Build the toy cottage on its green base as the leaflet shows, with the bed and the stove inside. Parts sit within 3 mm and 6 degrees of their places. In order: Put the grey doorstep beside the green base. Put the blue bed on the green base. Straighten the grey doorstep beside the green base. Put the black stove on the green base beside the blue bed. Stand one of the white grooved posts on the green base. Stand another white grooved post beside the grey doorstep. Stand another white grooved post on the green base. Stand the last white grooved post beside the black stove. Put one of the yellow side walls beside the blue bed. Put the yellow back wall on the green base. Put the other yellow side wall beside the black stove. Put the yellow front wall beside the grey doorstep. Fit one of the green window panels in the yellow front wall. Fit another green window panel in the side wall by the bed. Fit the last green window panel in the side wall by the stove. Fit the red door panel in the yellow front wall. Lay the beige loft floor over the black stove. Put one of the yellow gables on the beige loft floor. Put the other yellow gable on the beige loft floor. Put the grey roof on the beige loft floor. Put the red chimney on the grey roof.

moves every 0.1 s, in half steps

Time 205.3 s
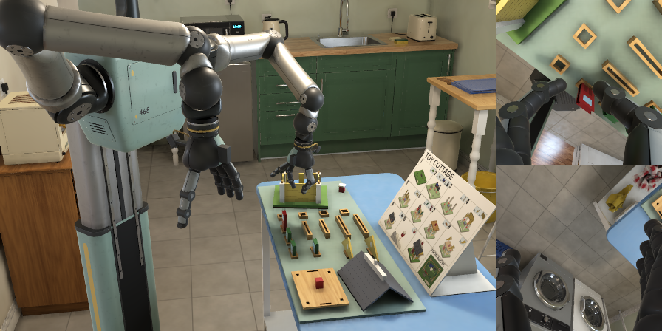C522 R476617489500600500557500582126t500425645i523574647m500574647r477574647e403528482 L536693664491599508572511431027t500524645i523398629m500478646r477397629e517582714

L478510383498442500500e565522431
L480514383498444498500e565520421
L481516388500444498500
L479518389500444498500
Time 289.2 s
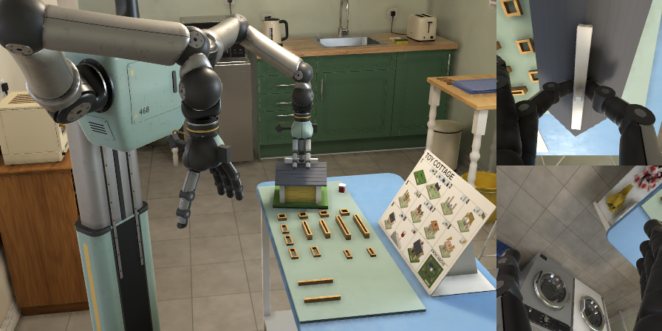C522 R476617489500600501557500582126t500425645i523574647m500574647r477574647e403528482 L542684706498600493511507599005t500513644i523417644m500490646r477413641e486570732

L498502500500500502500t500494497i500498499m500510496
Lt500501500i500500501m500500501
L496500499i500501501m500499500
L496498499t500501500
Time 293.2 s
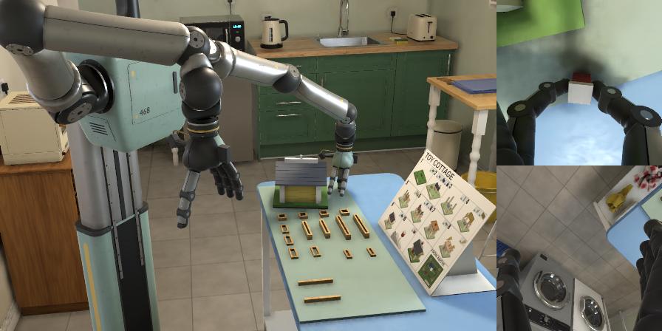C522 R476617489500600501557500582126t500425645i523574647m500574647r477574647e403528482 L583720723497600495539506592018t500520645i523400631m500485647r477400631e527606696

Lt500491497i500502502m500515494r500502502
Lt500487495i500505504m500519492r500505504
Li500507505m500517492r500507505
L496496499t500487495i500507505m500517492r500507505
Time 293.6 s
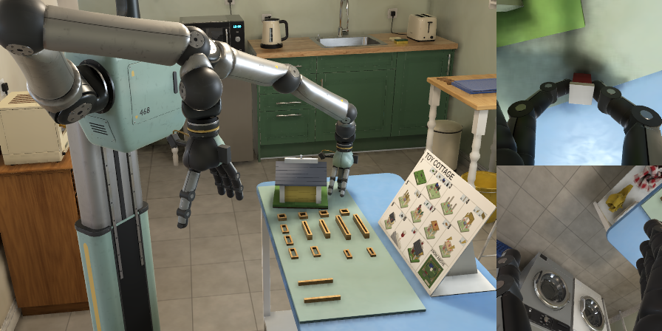C522 R476617489500600501557500582126t500425645i523574647m500574647r477574647e403528482 L583720723497600495539506592014t500519644i523406636m500487646r477406636e527606696

L494496499i500507505r500507505
Li500507504r500507504
Li500507504r500507504
L496496499
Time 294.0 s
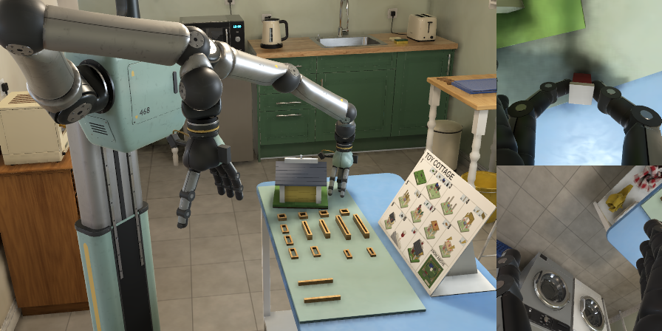C522 R476617489500600501557500582126t500425645i523574647m500574647r477574647e403528482 L583720723497600495539506592014t500519644i523414641m500487646r477414641e527606696

Li500506503r500506503
L496490499i500506503r500506503
L496478499
L496454499i500504502r500505502
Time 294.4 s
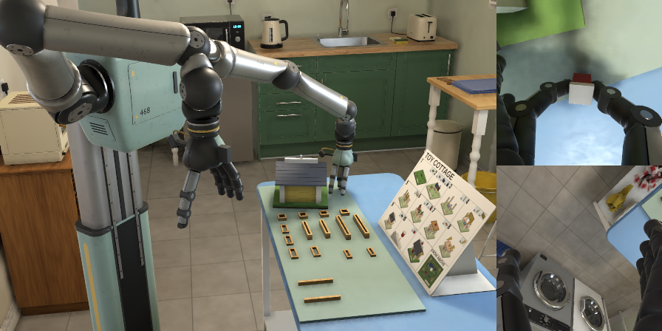C522 R476617489500600501557500582126t500425645i523574647m500574647r477574647e403528482 L583717723497600495539506592014t500519644i523420644m500487646r477420644e526604698

L496430497
L498406500
L496392499
L496394499
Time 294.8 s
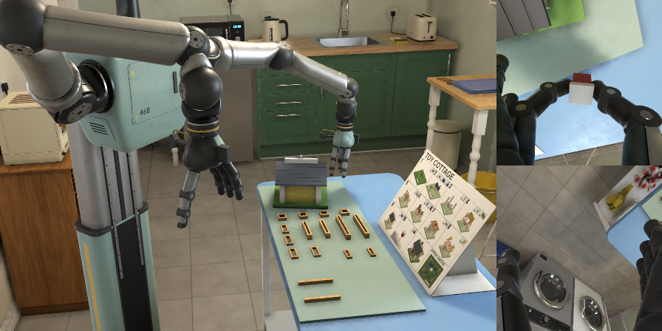C522 R476617489500600501557500582126t500425645i523574647m500574647r477574647e403528482 L583696723497600495539505592014t500519644i523422645m500487646r477423645e522589709

L496406497
L491424494
L479438491500496500500
L454444483500490500500
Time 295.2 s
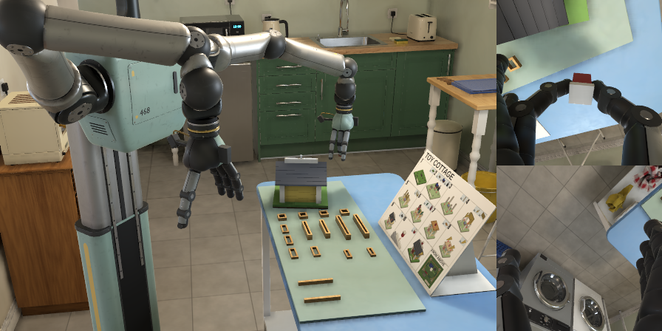C522 R476617489500600501557500582126t500425645i523574647m500574647r477574647e403528482 L580681721497600495537505593014t500519644i523422645m500487646r477423645e516581716

L425442472500486500500
L407444463500482500500
L395450459500480500500
L393462457500478500500
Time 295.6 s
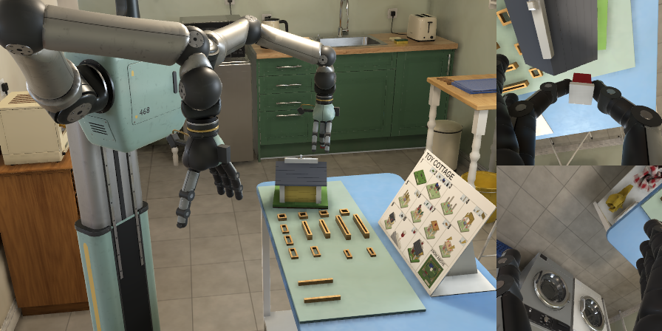C522 R475617489500600501557500582126t500425645i523574647m500574647r477574647e403528482 L560670714499600496524504597014t500519644i523422645m500487646r477423645e497570728

L399476458500478502500
L409490461500482502500
L426504470500486502500
L451514480500490502500
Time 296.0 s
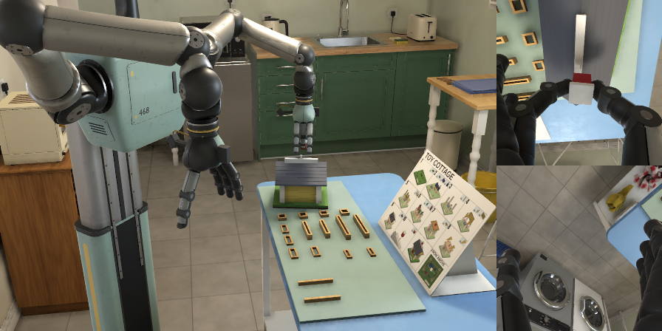C522 R476617489500600501557500582126t500425645i523574647m500574647r477574647e403528482 L543669706499600497511503599014t500519644i523422645m500487646r477423645e483565733

L477518490
L492514497
L496506499
hold
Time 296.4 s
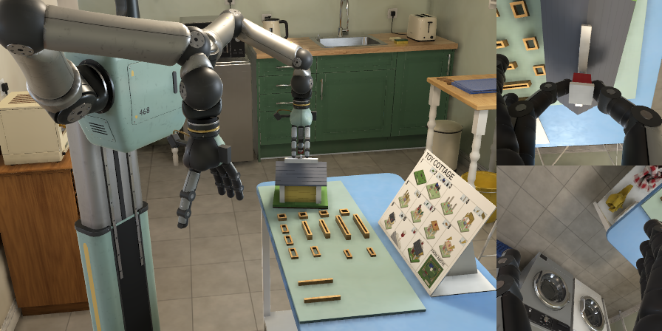C522 R476617489500600501557500582126t500425645i523574647m500574647r477574647e403528482 L541672705498600497510503599014t500519644i523422645m500487646r477423645e482565733

hold
hold
L498500500
L500506500
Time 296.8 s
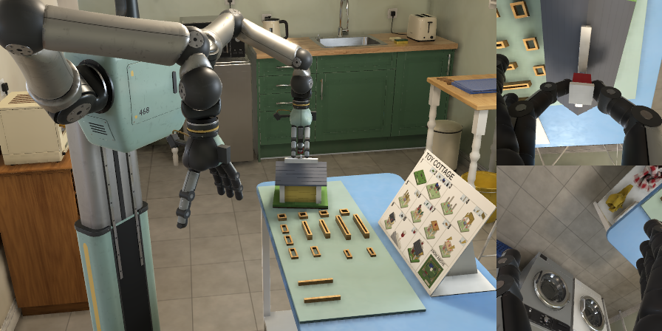C522 R476617489500600501557500582126t500425645i523574647m500574647r477574647e403528482 L541672705498600497510503599014t500519644i523422645m500487646r477423645e482565733

L502508498500500502500
L500508498
L498508500
L496508499
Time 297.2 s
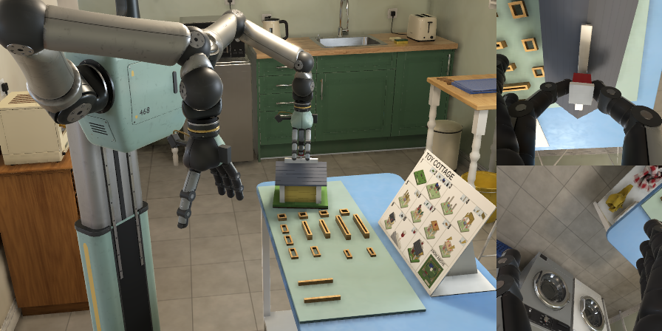C522 R476617489500600501557500582126t500425645i523574647m500574647r477574647e403528482 L542674705497600497510504599014t500519644i523422645m500487646r477423645e484566732

L496508499
L496508499
L498508500
L498508500
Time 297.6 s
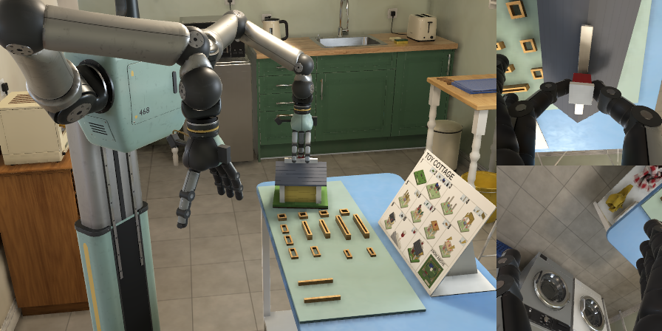C522 R476617489500600501557500582126t500425645i523574647m500574647r477574647e403528482 L542677705497600497510504599014t500519644i523422645m500487646r477423645e485566732

L498506500
hold
hold
L496498499
hold
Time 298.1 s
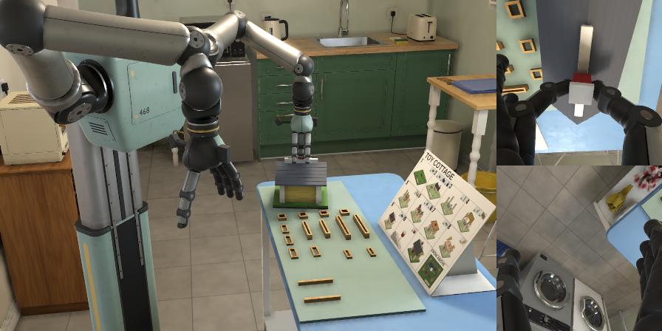C522 R476617489500600501557500582126t500425645i523574647m500574647r477574647e403528482 L542677705497600497510504599014t500519644i523422645m500487646r477423645e485567732

Lt500493498m500509497
L498500500t500499500m500501500
Lt500501500m500499500
Lt500501500
Lt500501500m500500499
Lt500501500m500499500
Lt500505500i500498499m500495500r500498499
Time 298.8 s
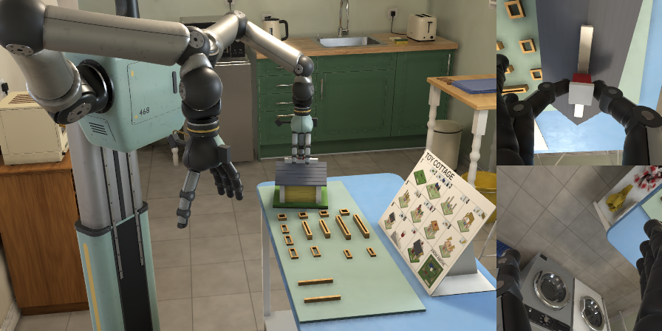C522 R476617489500600501557500582126t500425645i523574647m500574647r477574647e403528482 L542678705497600497510504599018t500521645i523422645m500485646r477423645e486567732

Lt500510500i500487493m500487500r500488494
Lt500513500i500484491m500486500r500483491
Lt500513500i500485491m500486500
Lt500513500i500489492m500488500r500487491
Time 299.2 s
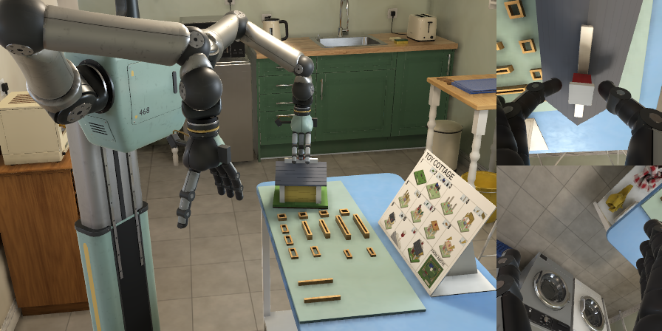C522 R476617489500600501557500582126t500425645i523574647m500574647r477574647e403528482 L542678705497600497510504599042t500532645i523407637m500472646r477408638e486567732

Lt500512500i500492493m500488500r500490492
Lt500513500i500493494m500488500
Lt500513500m500488500
Lt500513500m500488500r500498498
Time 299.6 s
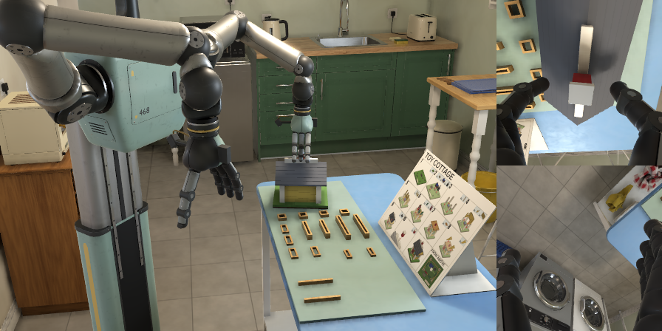C522 R476617489500600501557500582126t500425645i523574647m500574647r477574647e403528482 L542678705497600497510504599070t500545645i523399630m500458646r477399630e486567732

Lt500513500m500488500
Lt500513500m500488500r500499499
Lt500512500m500488500
Lt500511500m500490500
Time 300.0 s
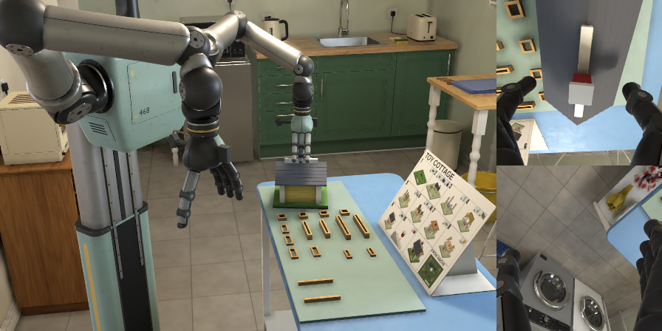C522 R476617489500600501557500582126t500425645i523574647m500574647r477574647e403528482 L542678705497600497510504599098t500559645i523398629m500444647r477398629e486567732

hold
Lt500503500
hold
Lt500499500
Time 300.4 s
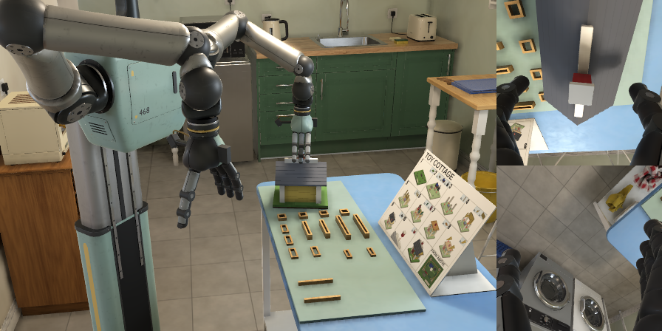C522 R476617489500600501557500582126t500425645i523574647m500574647r477574647e403528482 L542678705497600497510504599110t500565645i523398629m500438647r477398629e486567732

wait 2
L496496499
hold
L498494500
L498486500
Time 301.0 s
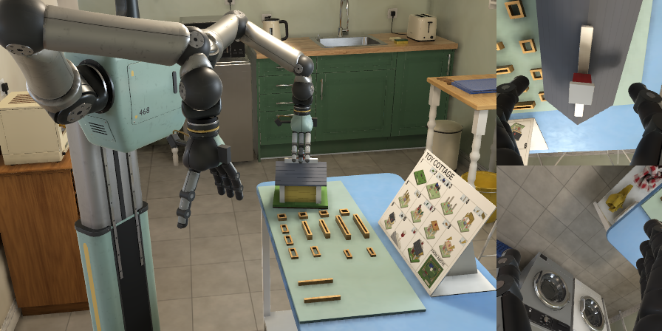C522 R476617489500600501557500582126t500425645i523574647m500574647r477574647e403528482 L542677705497600497510504599109t500565645i523398629m500438647r477398629e485566732

L496476499
L492460497e485498504
L489444494e477496506
L478440486e475484504
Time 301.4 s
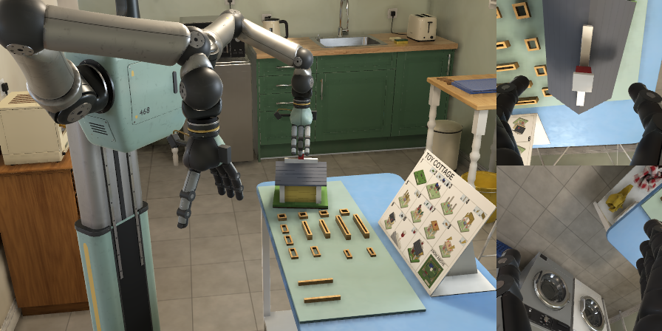C522 R476617489500600501557500582126t500425645i523574647m500574647r477574647e403528482 L541669705498600497510504599109t500565645i523398629m500438647r477398629e481565733

L460444473e471466502
L441452460e463464502
L425462448e462456498
L422474445e466464497
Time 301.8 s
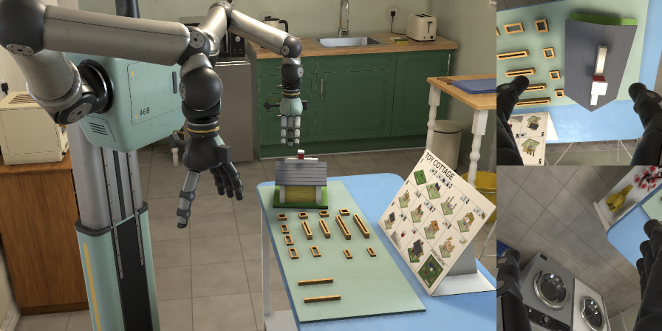C522 R476617489500600501557500582126t500425645i523574647m500574647r477574647e403528482 L530659697498600497510503599109t500565645i523398629m500438647r477398629e473557733

L427484450
L443490461
L464494474
L480498487
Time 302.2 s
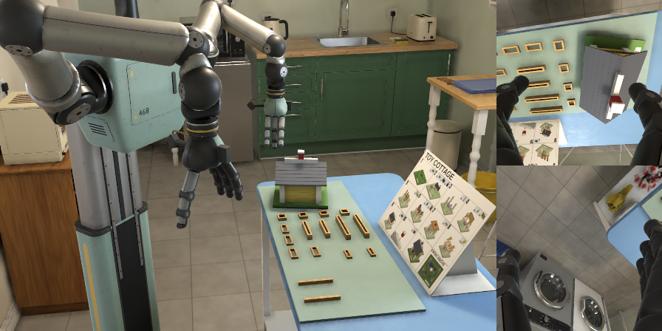C522 R476617489500600501557500582126t500425645i523574647m500574647r477574647e403528482 L518657688498600497510503599109t500565645i523398629m500438647r477398629e468554733

hold
hold
hold
hold
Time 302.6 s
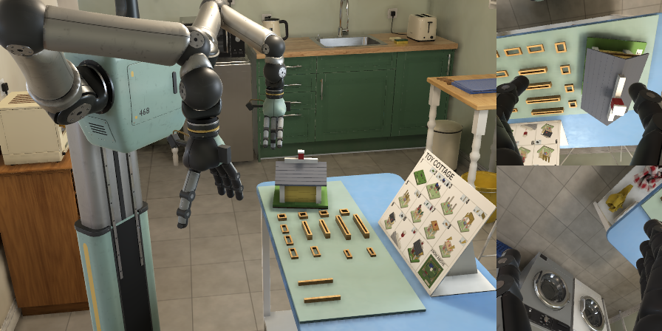C522 R476617489500600501557500582126t500425645i523574647m500574647r477574647e403528482 L517657687497600497510504599109t500565645i523398629m500438647r477398629e468554733

hold
hold
hold
hold
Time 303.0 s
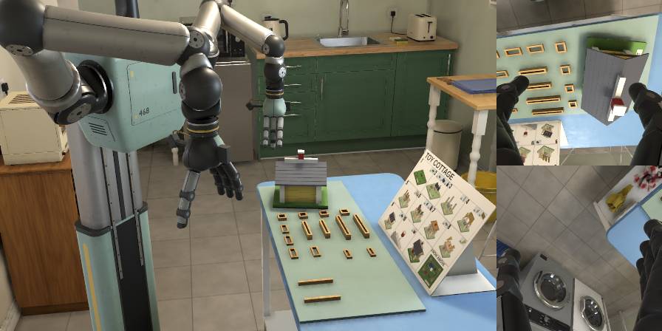C522 R476617489500600501557500582126t500425645i523574647m500574647r477574647e403528482 L517657687497600497510504599109t500565645i523398629m500438647r477398629e468554733

hold
hold
hold
hold
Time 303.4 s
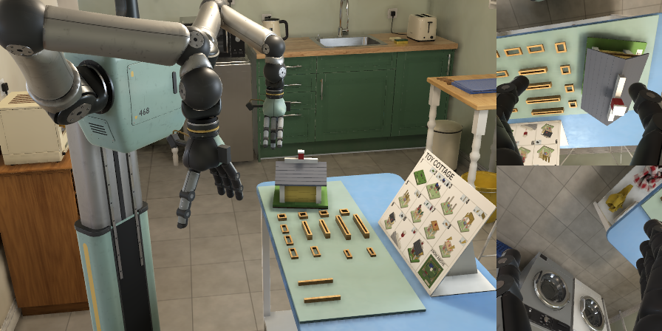C522 R476617489500600501557500582126t500425645i523574647m500574647r477574647e403528482 L517657687497600497510504599109t500565645i523398629m500438647r477398629e468554733

done
